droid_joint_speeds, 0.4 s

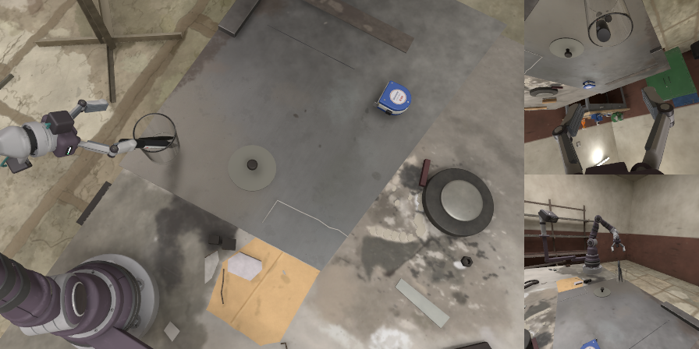R joints -39 7 29 125 64 26 48, 247 93 223, 71 -30 -64, 39 92 0, 70. Camera 127 -210 801, 28 11 -95, 50 -87 4

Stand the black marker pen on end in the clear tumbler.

done
